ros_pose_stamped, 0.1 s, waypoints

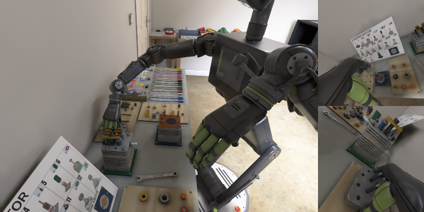R 583 -159 21, 4 8 -100, 43 90 9, 96, tips 16 -9 124, 20 107 124, 4 103 125, -13 104 122, -28 97 106. L 406 344 339, 0 0 -100, -100 0 0, 96, tips 15 12 123, 21 -106 124, 4 -106 125, -13 -107 122, -28 -104 102. Base. Camera 629 573 652, -29 -77 -56, -94 34 2
right_pose: {position: {x: 0.5828, y: -0.1591, z: 0.0206}, orientation: {x: 0.223, y: 0.974, z: 0.045, w: 0.011}}
right_gripper: {position: 0.0960}
right_thumb: {thumb_x: 0.0164, thumb_y: -0.0085, thumb_z: 0.1237}
right_index: {index_x: 0.0204, index_y: 0.1066, index_z: 0.1238}
right_middle: {middle_x: 0.0036, middle_y: 0.1034, middle_z: 0.1255}
right_ring: {ring_x: -0.0125, ring_y: 0.1037, ring_z: 0.1216}
right_little: {little_x: -0.0278, little_y: 0.0971, little_z: 0.1061}
left_pose: {position: {x: 0.4059, y: 0.3440, z: 0.3386}, orientation: {x: 0.707, y: -0.707, z: 0.000, w: 0.002}}
left_gripper: {position: 0.0960}
left_thumb: {thumb_x: 0.0150, thumb_y: 0.0120, thumb_z: 0.1231}
left_index: {index_x: 0.0211, index_y: -0.1056, index_z: 0.1242}
left_middle: {middle_x: 0.0040, middle_y: -0.1062, middle_z: 0.1253}
left_ring: {ring_x: -0.0126, ring_y: -0.1069, ring_z: 0.1215}
left_little: {little_x: -0.0282, little_y: -0.1044, little_z: 0.1022}
base: {forward: 0.0000, left: 0.0000, turn_left: 0.000}

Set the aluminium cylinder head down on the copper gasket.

right_pose: {position: {x: 0.5834, y: -0.1590, z: 0.0322}, orientation: {x: 0.223, y: 0.973, z: 0.049, w: 0.011}}
right_gripper: {position: 0.0826}
right_thumb: {thumb_x: 0.0164, thumb_y: 0.0584, thumb_z: 0.1167}
right_index: {index_x: 0.0197, index_y: 0.0659, index_z: 0.1284}
right_middle: {middle_x: 0.0039, middle_y: 0.0785, middle_z: 0.1242}
right_ring: {ring_x: -0.0123, ring_y: 0.0934, ring_z: 0.1232}
right_little: {little_x: -0.0278, little_y: 0.0970, little_z: 0.1062}
left_pose: {position: {x: 0.4052, y: 0.3439, z: 0.3390}, orientation: {x: 0.707, y: -0.707, z: 0.000, w: 0.001}}
base: {forward: 0.0000, left: -0.0001, turn_left: 0.000}
